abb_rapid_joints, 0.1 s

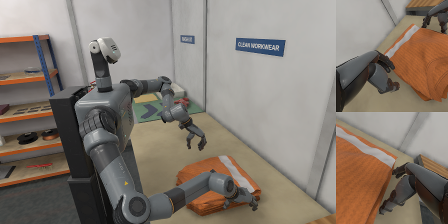R joints 26 48 -49 97 37 -43 43, 604 -167 54, -3 20 -98, 98 20 1, 96, tips 17 -11 123, 29 105 124, 6 105 125, -18 105 121. L joints 62 66 -82 140 40 -80 97, 444 96 190, -15 0 -99, -99 -7 15, 40, tips 17 -18 123, 26 -75 124, 6 -75 124, -15 -75 121. Torso joints 733. Base. Camera 356 -856 791, -4 92 -38, 100 2 -6
T_ROB_R: MoveAbsJ [26.1,48.3,-48.6,96.5,36.8,-43.0,43.4], vmax, fine, tool0;
T_ROB_R: g_MoveTo 96.0;
T_ROB_R: Set_thumb [17.2,-11.0,122.5];
T_ROB_R: Set_index [28.9,104.5,124.0];
T_ROB_R: Set_middle [5.6,104.9,124.7];
T_ROB_R: Set_ring [-17.8,105.0,120.8];
T_ROB_L: MoveAbsJ [61.5,66.4,-81.9,139.5,39.6,-80.5,97.2], vmax, fine, tool0;
T_ROB_L: g_MoveTo 40.2;
T_ROB_L: Set_thumb [16.6,-18.2,123.3];
T_ROB_L: Set_index [26.1,-74.6,124.1];
T_ROB_L: Set_middle [5.6,-75.2,124.4];
T_ROB_L: Set_ring [-15.1,-75.3,120.7];
Set_torso [733.1];
Set_base [0.0,0.0,0.0];

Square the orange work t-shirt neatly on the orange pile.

T_ROB_R: MoveAbsJ [26.5,48.3,-49.5,96.9,35.9,-43.0,44.8], vmax, fine, tool0;
T_ROB_R: Set_thumb [17.3,-11.1,122.8];
T_ROB_R: Set_index [29.2,104.7,124.3];
T_ROB_R: Set_middle [5.6,104.2,124.6];
T_ROB_R: Set_ring [-18.1,105.2,120.7];
T_ROB_L: MoveAbsJ [61.6,66.4,-81.9,139.6,39.7,-80.5,97.2], vmax, fine, tool0;
T_ROB_L: Set_thumb [16.7,-18.2,123.3];
T_ROB_L: Set_index [26.1,-74.7,124.1];
T_ROB_L: Set_middle [5.6,-75.3,124.4];
T_ROB_L: Set_ring [-15.4,-75.3,120.7];
Set_base [-0.1,0.0,0.0];
